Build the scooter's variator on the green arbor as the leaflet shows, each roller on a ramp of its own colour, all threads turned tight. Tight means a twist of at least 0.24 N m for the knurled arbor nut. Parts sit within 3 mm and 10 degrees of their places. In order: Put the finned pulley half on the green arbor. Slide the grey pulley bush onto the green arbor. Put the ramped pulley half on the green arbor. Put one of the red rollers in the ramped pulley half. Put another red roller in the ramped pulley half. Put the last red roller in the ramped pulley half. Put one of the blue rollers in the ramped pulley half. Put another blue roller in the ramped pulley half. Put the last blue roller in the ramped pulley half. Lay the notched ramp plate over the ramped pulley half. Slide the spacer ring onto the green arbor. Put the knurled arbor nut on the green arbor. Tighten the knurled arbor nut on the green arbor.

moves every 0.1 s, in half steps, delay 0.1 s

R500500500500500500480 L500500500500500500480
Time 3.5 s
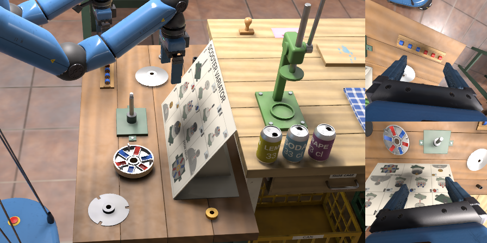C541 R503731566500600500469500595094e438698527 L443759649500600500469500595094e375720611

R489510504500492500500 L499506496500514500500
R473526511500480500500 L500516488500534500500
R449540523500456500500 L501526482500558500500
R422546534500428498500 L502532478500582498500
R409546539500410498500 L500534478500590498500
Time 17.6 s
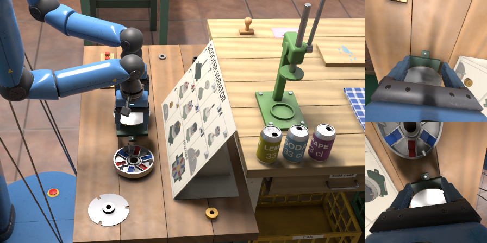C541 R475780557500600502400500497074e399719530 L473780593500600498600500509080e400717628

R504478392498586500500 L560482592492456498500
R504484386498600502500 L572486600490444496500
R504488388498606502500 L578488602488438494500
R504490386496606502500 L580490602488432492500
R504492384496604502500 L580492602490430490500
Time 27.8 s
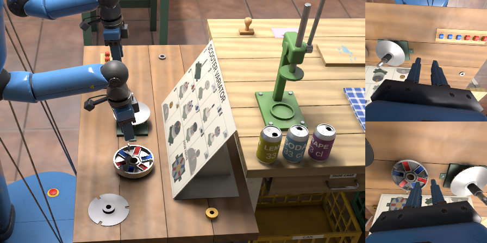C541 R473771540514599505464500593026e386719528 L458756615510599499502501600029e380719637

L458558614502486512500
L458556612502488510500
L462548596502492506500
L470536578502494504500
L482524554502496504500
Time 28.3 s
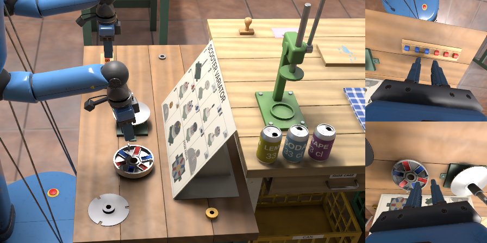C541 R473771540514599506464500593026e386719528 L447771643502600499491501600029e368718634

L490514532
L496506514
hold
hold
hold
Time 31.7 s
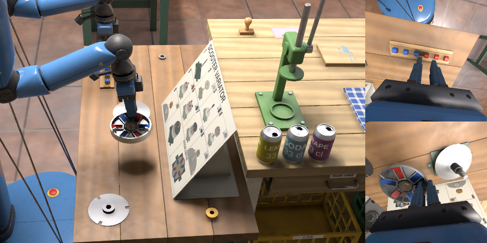C541 R476760552515599501495500600011e394719528 L445773649500600500490500599023e367718632

R512464616500544500500
R510476610500538500500
R506488584500526500500
R504500556500514500500
R502506530500508500500
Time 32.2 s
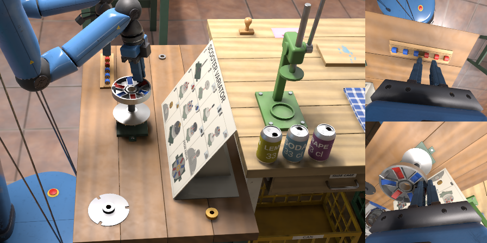C541 R479750583514599494536500593011e411717540 L445773650500600500490500599023e367718632

R502506512
R500504504
hold
hold
hold
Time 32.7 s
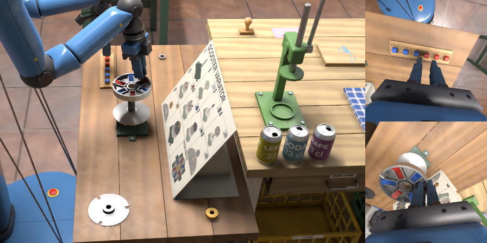C541 R480751587514599495540499592011e412717542 L445773649500600500490500599023e367718632

hold
R498518498498504502500
R496538498498506502500
R496542498498504500500
R498536500
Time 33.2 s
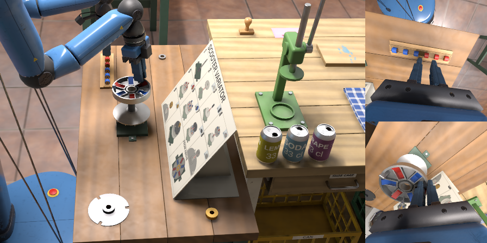C541 R479754587513599494541500591011e412717542 L445773649500600500490500599023e367718632

R500524500
R500514500
R500510500
R498514500
R498522500
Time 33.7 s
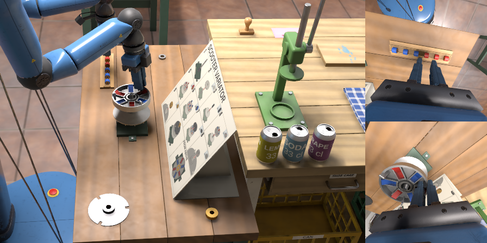C541 R479763587514599493542500591011e411717541 L445773649500600500490500599023e367718632

R500526500
R500526498
R498520500
R498510500
hold
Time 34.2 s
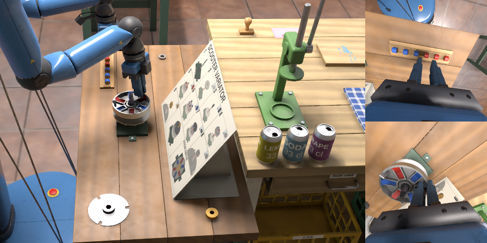C541 R479770587514599493542500591011e410717540 L445773649500600500490500599023e367718632

hold
R500500498500500500517
hold
hold
R498500500
hold
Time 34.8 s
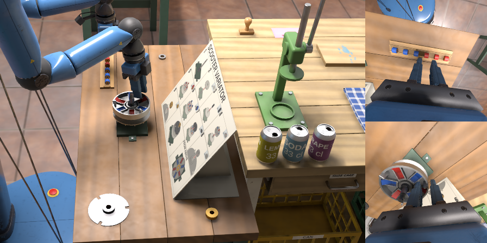C541 R479770587514599494542500591028e410717540 L445773649500600500490500599023e367718632

hold
R500484500 L500512502500496500500
R500456498 L500532502500490500500
R498436484502502500500 L498548502500486500500
R494428458502502502500 L500552502500488500500
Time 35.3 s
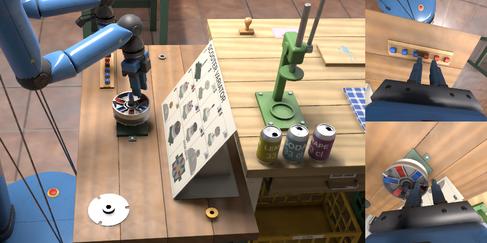C541 R479766587514599493542500591028e410717540 L445777650500600500486500599023e367718632

R488442424500504504500 L500544500500492500500
R484468390500504504500 L498528498
R480494372502504504500 L498514498
R480510366502506506500
R480522366502506506500 L500500500
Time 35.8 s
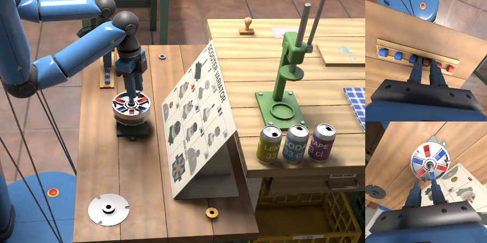C541 R477754568511599495545500589028e402719532 L445787650500600500480500598023e368718632

R480528368502506506500
R480534370500506506500
R480536372500506506500
R480540372500506504500
R480540372500506504500
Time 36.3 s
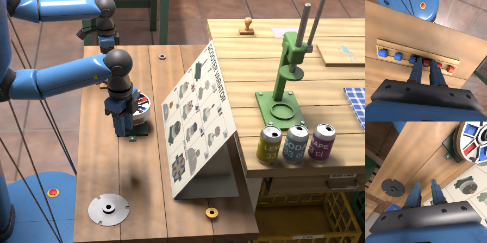C541 R471761529505600498550499587028e390719529 L445787650500600500480500598023e368718632

R480542372502506504500
R480544370502506504500
R484540382500504504500
R486534402498502504500
R490526428498502502500
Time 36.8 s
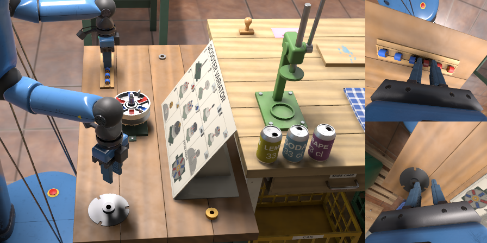C541 R466772498502600501554499584028e393719530 L445787650500600500480500598023e368718632

R492516454
R496506476
R498502490
hold
R500500500
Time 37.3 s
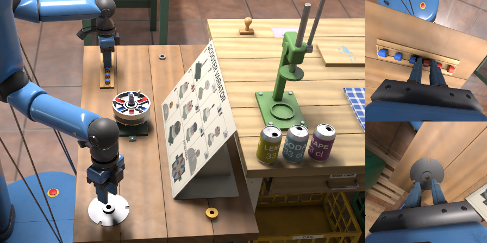C541 R464776484500600500555500583028e397719528 L445787650500600500480500598023e368718632

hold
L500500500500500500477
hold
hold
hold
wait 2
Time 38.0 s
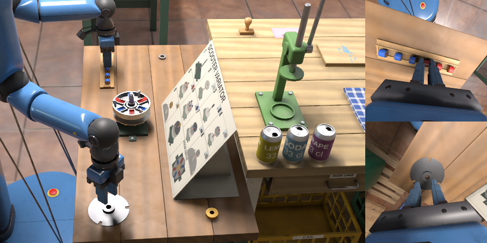C541 R464777484500600500555500583028e397719528 L445787650500600500480500598014e368718632

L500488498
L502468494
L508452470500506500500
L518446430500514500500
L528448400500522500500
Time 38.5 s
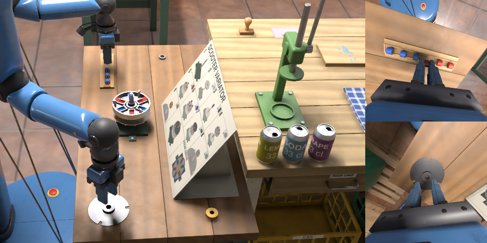C541 R464777484500600500555500583028e397719528 L446781647500600500482500598013e367718633

L532452386498530500500
L536458380498534500500
L536460378498534502500
L536462378498534502500
L536466376498536500500
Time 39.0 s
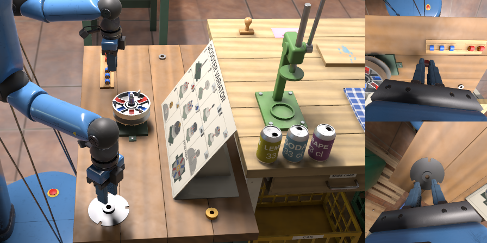C541 R464777484500600500555500583028e397719528 L453769620501600501506499600013e378719637

L536472376498534500500
L534478378498528500500
L528486398498522500500
L522496426498514500500
L514506458498508500500
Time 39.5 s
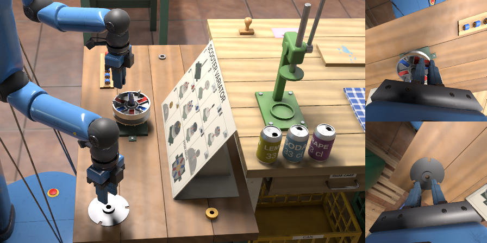C541 R464777484500600500555500583028e397719528 L463761585500600501537499593013e397718627

L506510480
L502508494
L500504498
hold
hold
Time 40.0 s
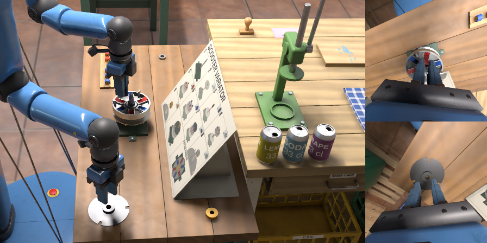C541 R464777484500600500555500583028e397719528 L465763579500600500540500592013e400717624

hold
hold
L500500502
hold
hold
L500514500500502500500
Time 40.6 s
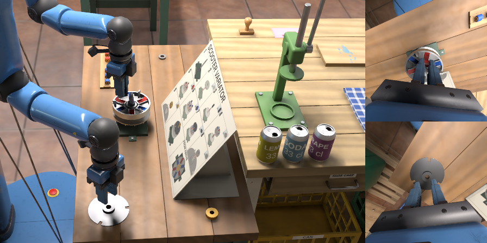C541 R464777484500600500555500583028e397719528 L465763579500600500540500592013e400717624

L500526500
L500528502
L500524502
L500518500
L500512500
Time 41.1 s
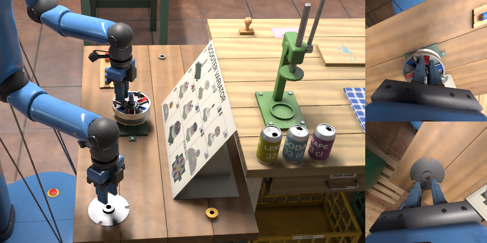C541 R464777484500600500555500583028e397719528 L465769579500600500541500591013e399717625

L500506500
hold
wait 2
L500500500500500500510
L500500500500500500506
hold
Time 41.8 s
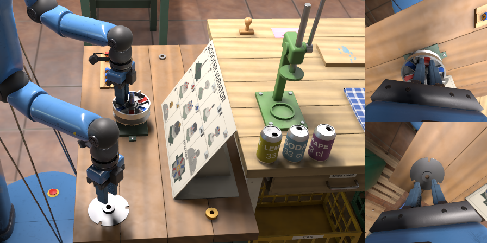C541 R464777484500600500555500583028e397719528 L465771579500600500541500591013e399717625

hold
hold
hold
L498486500
L498464500
L494458520500496500500
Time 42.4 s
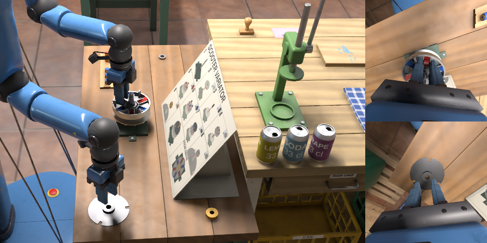C541 R464777484500600500555500583028e397719528 L465770579500600500541500591019e399717625

L486470556500492500500
L476488592500486500500
L468502618500480500500
L464512630500476500500
L464516632502472502500
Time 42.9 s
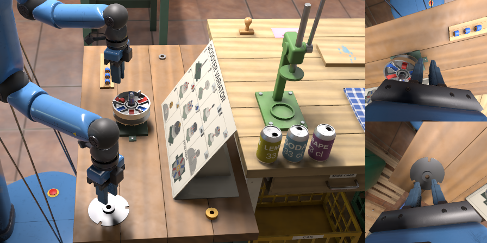C541 R464777484500600500555500583028e397719528 L459764601501600499529501596019e389719633

L464520630502470502500
L466520628502470500500
L466522630502472500500
L466522630502474500500
L468520620502476500500
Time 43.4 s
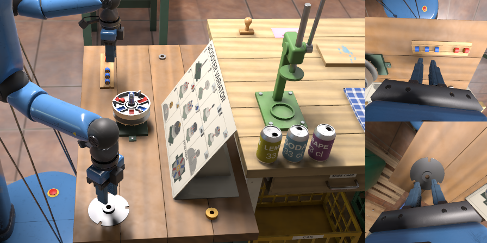C541 R464777484501600500555500583028e397719528 L450769636500600499502501600019e372719636

L472518604502482500500
L480514576504490500500
L488510548504494500500
L494506524
L498502510
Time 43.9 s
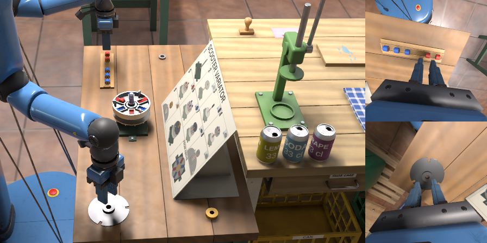C541 R464777484500600500555500583028e397719528 L444773657500600499490501599019e369718631

hold
hold
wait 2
L500522500500492500504
L500544500500486500500
L500552502500488500500
